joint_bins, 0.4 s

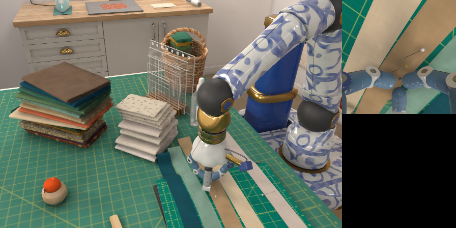R joints 68 16 -7 105 -2 63 15, 159 -392 16, -7 5 -100, 2 -100 -5, 10, tips 0 -13 133, 11 7 133, -11 7 133. Torso joints 444. Camera 632 -639 545, -81 25 -54, 30 96 1

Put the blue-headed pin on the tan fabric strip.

127 122 127 118 128 144 128 19 128 128 128 128 128 128 128 128 128 128
